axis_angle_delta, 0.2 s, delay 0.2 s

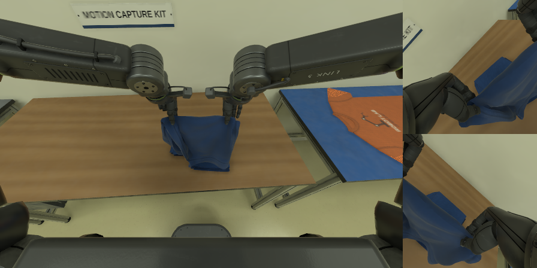R 447 -83 1122, -18 0 -98, 98 -1 -18, 1, tips 14 26 104, 17 41 105, 2 39 106, -10 38 103, -23 40 92. L 448 94 1122, -18 0 -98, -98 1 18, 3, tips 14 -23 105, 20 -38 104, 5 -38 105, -8 -36 47, -18 -35 43. Base. Head 0 52. Camera 129 0 1442, 62 0 -79, 0 -100 0

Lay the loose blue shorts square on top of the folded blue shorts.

right position: -1.5 0.0 -2.1; rotation: 0.00 1.00 0.00 6.1; gripper: 0.0; thumb: 0.4 3.3 -1.6; index: -0.3 -2.0 -1.1; middle: 0.3 -1.0 -0.6; ring: -0.1 0.0 -0.1; little: 0.0 0.1 0.0
left position: -1.5 0.0 -2.1; rotation: 0.04 1.00 0.01 5.8; gripper: 0.0; thumb: 0.3 -3.4 -1.6; index: -0.6 1.5 -0.8; middle: -0.2 1.4 -1.0; ring: 0.0 0.0 0.0; little: 0.1 0.1 0.1
base: 0.0 0.0 0.0
head: -0.1 0.0
